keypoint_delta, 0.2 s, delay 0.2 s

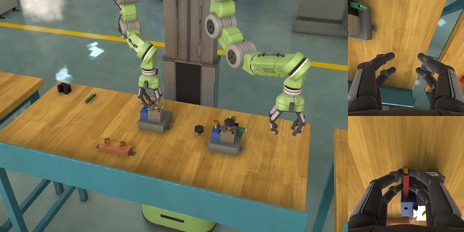R -122 927 1433, 0 100 -1, 96 0 -29, 6, tips 19 -10 146, 18 12 147, -18 11 145, -18 -11 145. L 386 818 1081, 0 100 0, 99 0 -15, 48, tips 19 32 147, 18 -32 147, -18 -32 147, -18 32 147. Base. Camera 991, -1 57 82, 100 2 0

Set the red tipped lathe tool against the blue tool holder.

R499500496506500500495500503t500519490i500472485m500477488r500525487 L500500500505500499496500500t500500500i500500500m500500500r500500500 B500500500
